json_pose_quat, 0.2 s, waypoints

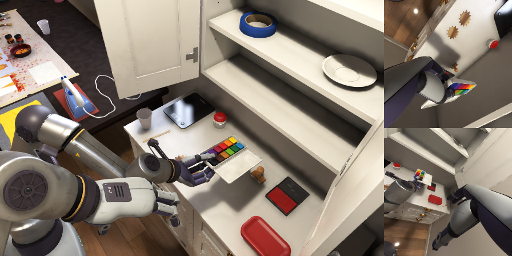R 335 -205 530, 0 0 -100, 99 -14 0, 106, tips 16 -12 136, 28 115 137, 5 116 138, -18 116 134. L 618 -28 302, 100 0 -1, 1 0 100, 9, tips 17 -38 136, 23 -63 138, 6 -63 137, -13 -61 133. Camera 317 -455 1043, 31 58 -75, 88 -47 0
{"right": {"position": [0.335, -0.205, 0.530], "rotation": [0.000, -0.753, -0.658, 0.000], "gripper": 0.106, "thumb": [0.016, -0.012, 0.136], "index": [0.028, 0.115, 0.137], "middle": [0.005, 0.116, 0.138], "ring": [-0.018, 0.116, 0.134]}, "left": {"position": [0.618, -0.028, 0.302], "rotation": [0.497, 0.503, 0.503, 0.497], "gripper": 0.009, "thumb": [0.017, -0.038, 0.136], "index": [0.023, -0.063, 0.138], "middle": [0.006, -0.063, 0.137], "ring": [-0.013, -0.061, 0.133]}}

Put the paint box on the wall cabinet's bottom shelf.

{"left": {"position": [0.640, -0.003, 0.398], "rotation": [0.489, 0.501, 0.507, 0.503], "gripper": 0.000, "thumb": [0.020, -0.063, 0.126], "index": [0.023, -0.046, 0.131], "middle": [0.005, -0.055, 0.134], "ring": [-0.013, -0.058, 0.132]}}
